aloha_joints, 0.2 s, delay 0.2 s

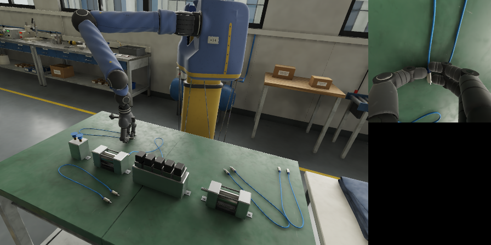R joints 86 80 -119 114 -64 -8 -44, 457 -569 854, -12 4 -99, -96 26 13, 5, tips 0 -17 158, 15 6 160, -15 14 160. Torso joints 852. Base. Camera 1444 -451 1473, -87 17 -46, 15 99 8
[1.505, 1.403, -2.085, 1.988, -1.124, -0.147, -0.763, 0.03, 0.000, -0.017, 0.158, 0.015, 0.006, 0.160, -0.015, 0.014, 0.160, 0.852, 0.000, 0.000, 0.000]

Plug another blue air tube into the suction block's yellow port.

[1.540, 1.457, -2.042, 2.043, -1.182, -0.166, -0.667, 0.00, 0.000, -0.013, 0.157, 0.015, 0.004, 0.159, -0.015, 0.011, 0.159, 0.852, 0.000, 0.000, 0.000]
